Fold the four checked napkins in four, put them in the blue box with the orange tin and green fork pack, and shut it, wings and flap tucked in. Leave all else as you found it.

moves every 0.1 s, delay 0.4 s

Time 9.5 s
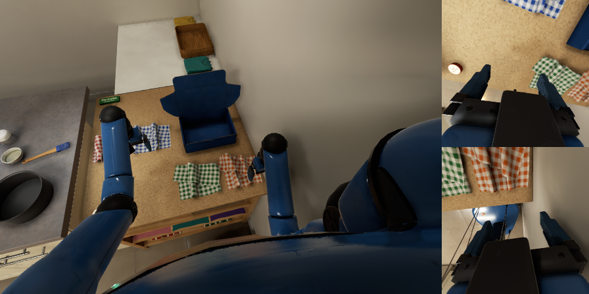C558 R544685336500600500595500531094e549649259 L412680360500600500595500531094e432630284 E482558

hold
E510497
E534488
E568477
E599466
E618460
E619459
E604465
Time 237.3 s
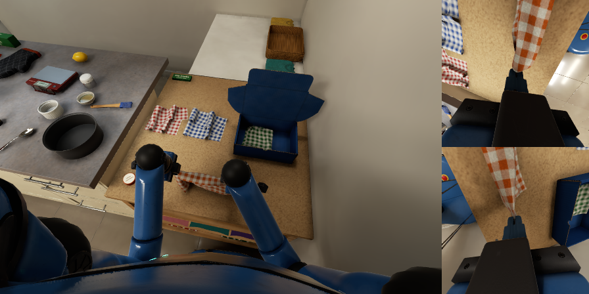C556 R511667326505595530516470594002e548649252 L454667337506595530484530406002e450650250 E507556

R489499501501499500500 L489499498501499500500
R494499501 L495499499
hold
L500500500
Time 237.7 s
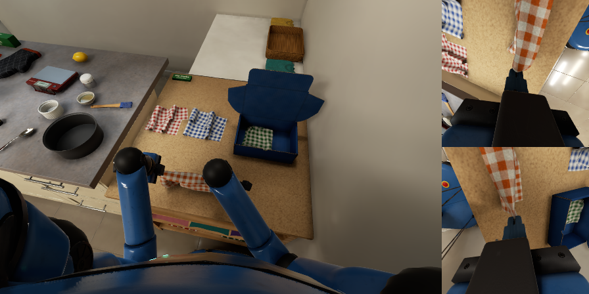C556 R500665327504594533513466593002e544648255 L442665336505594533487534407002e451650248 E507556

hold
hold
hold
hold
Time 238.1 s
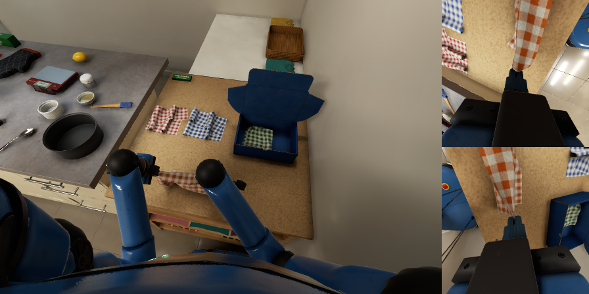C556 R498665328504594534512466593002e543647256 L440665335504594534488534407002e451650248 E507556

R500497499e500497500 L500496500e500497500
R500490499e500490500 L500490500e500490500
R500483500e500483500 L500483500e500483500
R500477500e499479501 L500477500e500480501
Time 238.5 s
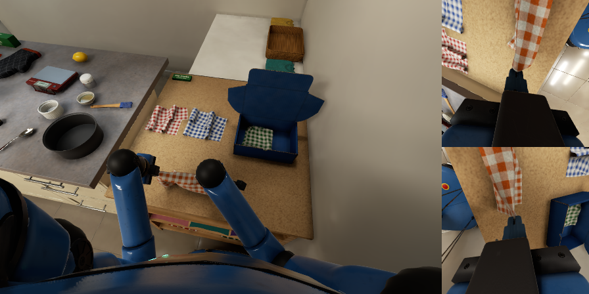C556 R498665328504594534512466593002e543647256 L440665335504594534488534407002e451650248 E507556

R501474500e499479502 L500474500e499479503
R500475500e499479501 L500475500e499480502
R500479500e500479500 L500479499e500480500
R500481500e500480500 L500481500e500480499
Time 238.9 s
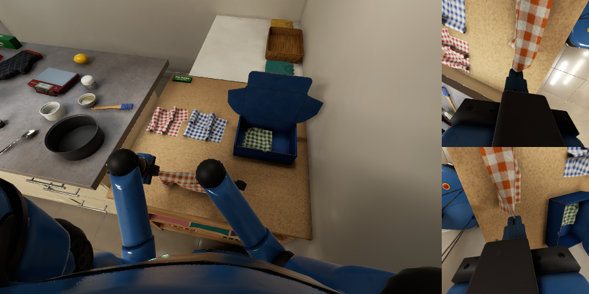C556 R498665328504594534512466593002e542646256 L440664335504594534488534407002e451648248 E507556

R500480500e500480500 L500480500e500480500
R500479500e500480500 L500479500e500480500
R500480500e500480500 L500480500e500480499
R500481500e500480500 L500481500e500480499
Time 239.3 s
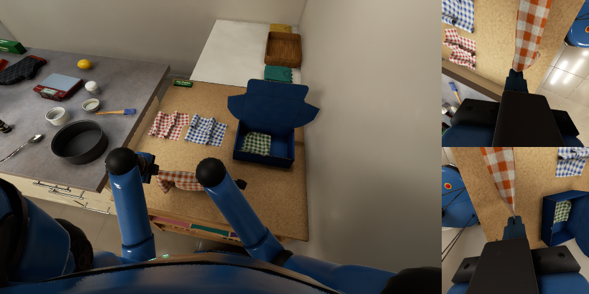C556 R498663328504594534512466593002e542646256 L440663335504594534488534407002e451649249 E507556

R500483500e501480499 L500482499e500480498
R500487500e502482497 L500487499e501480496
Re502490498 L500494500e501489497
hold
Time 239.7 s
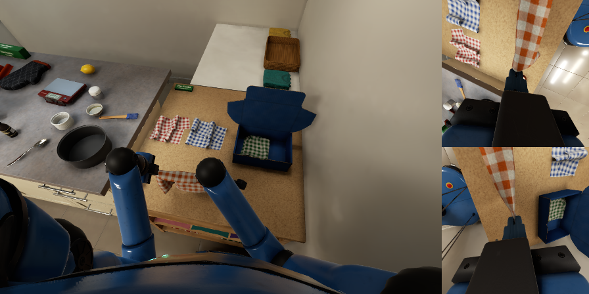C556 R498663328504594534512466593002e542646256 L440663335504594534488534407002e451649249 E507556

hold
hold
hold
hold
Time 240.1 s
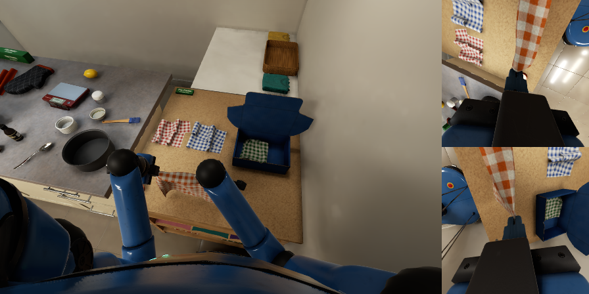C556 R498666328504594534512466593002e543647256 L440665335504594534488534407002e451650248 E507556

hold
hold
hold
hold
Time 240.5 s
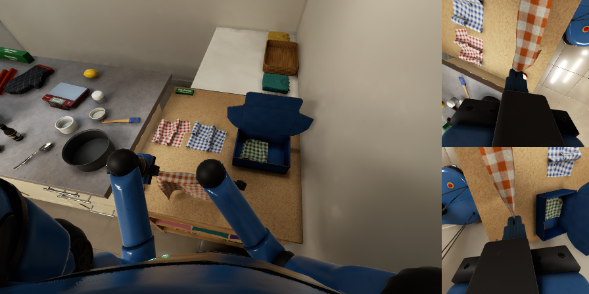C556 R498665328504594534512466593002e543647255 L440665335504594534488534407002e451650248 E507556

hold
hold
hold
hold
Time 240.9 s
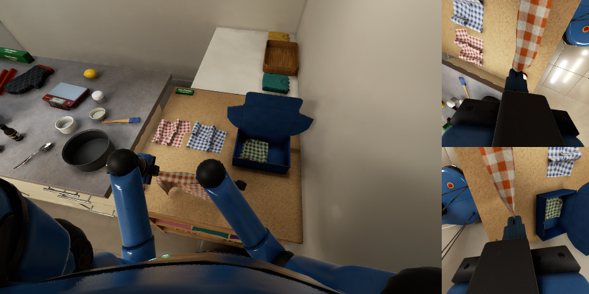C556 R498665328504594534512466593002e543647256 L440665335504594534488534407002e451650248 E507556

hold
hold
hold
hold
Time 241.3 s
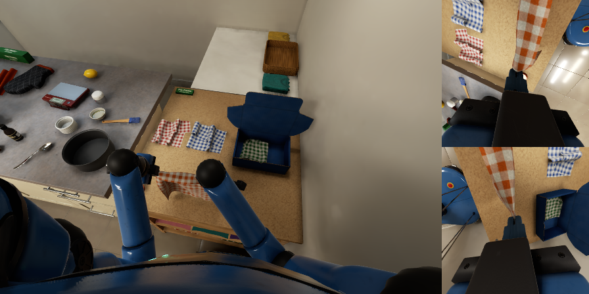C556 R498665328504594534512466593002e543647256 L440665335504594534488534407002e451650248 E507556

hold
hold
hold
hold
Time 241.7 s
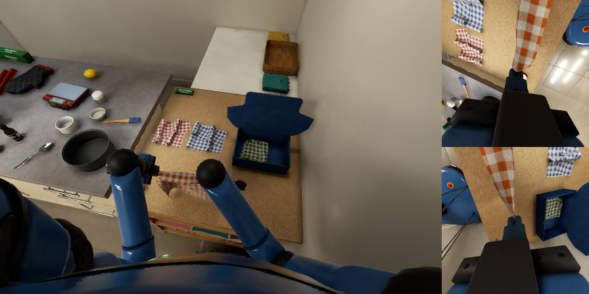C556 R498665328504594534512466593002e543647256 L440665335504594534488534407002e451650248 E507556

hold
hold
hold
hold
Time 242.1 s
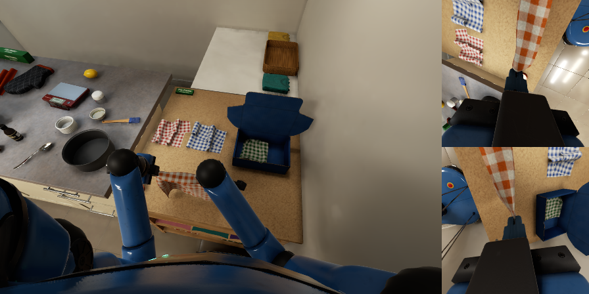C556 R498665328504594534512466593002e543647256 L440665335504594534488534407002e451650248 E507556

hold
hold
hold
hold
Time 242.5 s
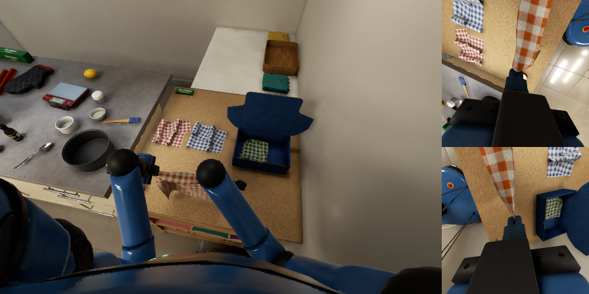C556 R498665328504594534512466593002e543647256 L440665335504594534488534407002e451650248 E507556

hold
hold
R500500499 L500500499
R500503498 L500504498
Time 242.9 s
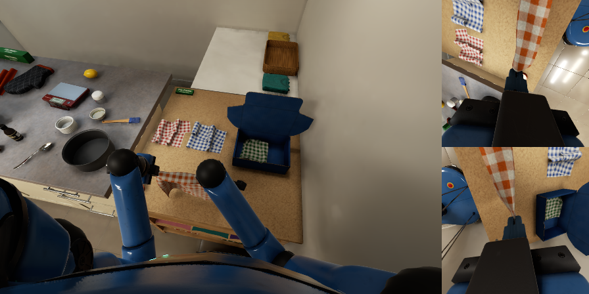C556 R498665328504594534512466593002e543647256 L440665335504594534488534407002e451650248 E507556

R500508497499500500500 L500509497499500500500
R500513497498500500500 L500514496498499500500
R500517498498500500500 L500518497498499500500
R500518502498499500500 L500519501498500501500
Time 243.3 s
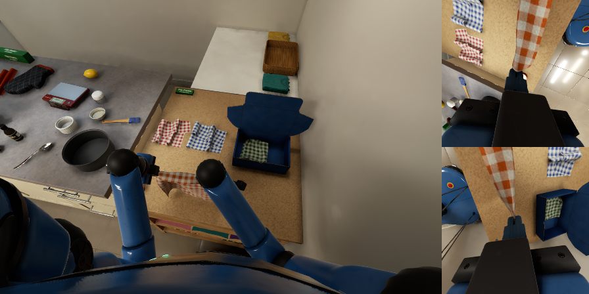C556 R498665327504594534512466593002e543647255 L440665335504594534488534407002e451650247 E507556

R501517507497499501500 L501517507497500501500
R502514517496500501500 L502515517497500500500
R503512526496500500500 L503513526497500500500
R503512527497500500500 L503512528497500500500
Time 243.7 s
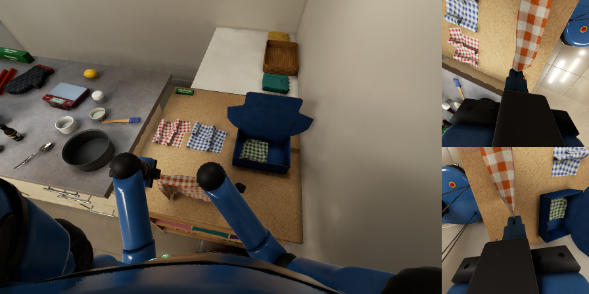C556 R498672327504595531512469594002e544648254 L440672334504595531488531406002e451649245 E507556

R503512526497500501500 L503511526497500500500
R503511524497500501500 L503511524497500501500
R503511523498500500500 L504511523497500501500
R503512522498500500500 L503512522498500500500
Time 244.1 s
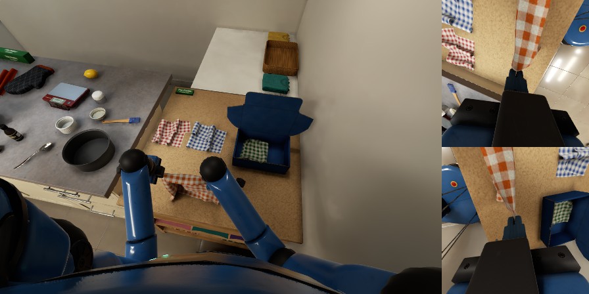C556 R499678335504597526512474596002e542646260 L441678343503596526488527404002e450650255 E507556

R503513522498500500500 L503513521498500500500
R503515521 L503515521
R503517520499500501500 L502516521499500500500
R502518519499500501500 L502517520
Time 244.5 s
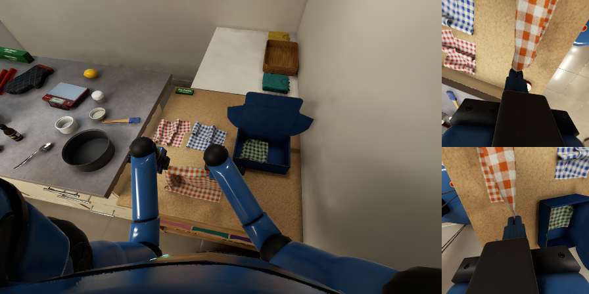C556 R500684346503598521512478597002e539644268 L442684353503598521488521403002e449649266 E507556

R502518519499500500500 L503518519499500500500
R503518519499500500500 L503518519
R503517520 L502518520
R502517520501500500500 L502518520501499500500
